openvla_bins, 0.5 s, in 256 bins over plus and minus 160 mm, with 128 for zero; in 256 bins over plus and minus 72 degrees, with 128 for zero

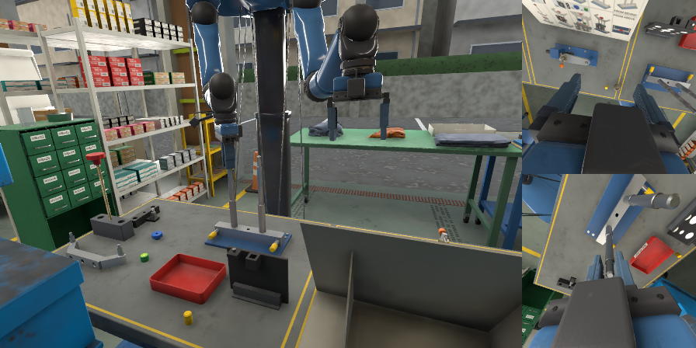R -98 -33 856, 4 95 32, 35 28 -89, 24. L 211 -86 617, 6 98 19, -91 -3 40, 94. Base. Camera 1231, -4 -95 -31

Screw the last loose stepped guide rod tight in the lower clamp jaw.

128 128 128 124 41 99 66 128 128 128 128 128 128 255 128 128 128
